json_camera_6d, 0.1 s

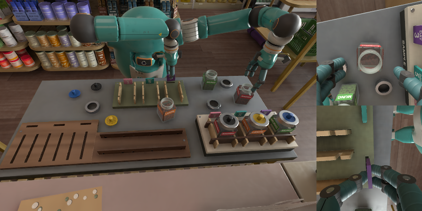R 63 -150 812, 6 58 81, -8 -81 58, 0, tips 0 -8 145, 12 8 146, -12 9 146. L 403 -107 712, -4 64 77, -16 75 -64, 82, tips 0 50 145, 12 -49 147, -12 -49 147. Base. Camera 595, 4 -63 -77
{"right": {"position": [0.063, -0.150, 0.812], "rotation": [-0.995, 0.101, 0.004, -0.080, -0.810, 0.581], "gripper": 0.000, "thumb": [0.000, -0.008, 0.145], "index": [0.012, 0.008, 0.146], "middle": [-0.012, 0.009, 0.146]}, "left": {"position": [0.403, -0.107, 0.712], "rotation": [0.986, 0.151, -0.070, -0.161, 0.751, -0.640], "gripper": 0.082, "thumb": [0.000, 0.050, 0.145], "index": [0.012, -0.049, 0.147], "middle": [-0.012, -0.049, 0.147]}, "base": [0.000, 0.000, 0.000]}

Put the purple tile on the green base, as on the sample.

{"right": {"position": [0.063, -0.149, 0.813], "rotation": [-0.995, 0.104, 0.006, -0.081, -0.809, 0.582], "gripper": 0.000, "thumb": [0.000, 0.021, 0.125], "index": [0.012, -0.016, 0.132], "middle": [-0.012, -0.014, 0.133]}, "left": {"position": [0.403, -0.107, 0.712], "rotation": [0.986, 0.152, -0.070, -0.161, 0.751, -0.640], "gripper": 0.083, "thumb": [0.000, 0.050, 0.146], "index": [0.012, -0.049, 0.147], "middle": [-0.012, -0.049, 0.147]}, "base": [0.000, 0.000, 0.000]}
